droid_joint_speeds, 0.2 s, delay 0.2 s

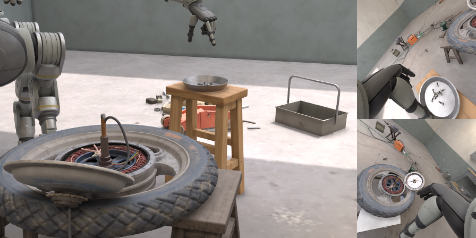R joints 29 -1 -65 135 -52 -97 39, 427 64 646, 0 0 -100, 100 0 0, 81, tips 13 -10 103, 18 89 104, 3 90 105, -11 90 102, -24 88 86. L joints -21 58 27 87 -59 8 131, 395 611 504, 0 0 -100, -96 -27 0, 60, tips 12 10 103, 13 -89 104, 5 -37 62, -9 -34 55, -18 -33 50. Torso joints 21. Camera 1586 -136 713, -83 46 -31, 49 87 0

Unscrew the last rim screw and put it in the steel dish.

[0.00, 0.00, 0.00, 0.00, 0.00, 0.00, 0.00, 0.00, 0.000, 0.000, 0.000, 0.000, 0.000, 0.000, 0.000, 0.000, 0.000, 0.000, 0.000, 0.000, 0.000, 0.000, 0.000, 0.00, 0.00, 0.00, 0.00, 0.00, 0.00, 0.00, 0.25, 0.000, 0.000, 0.000, 0.000, 0.000, 0.000, 0.000, 0.000, 0.000, 0.000, 0.000, 0.000, 0.000, 0.000, 0.000, 0.000]
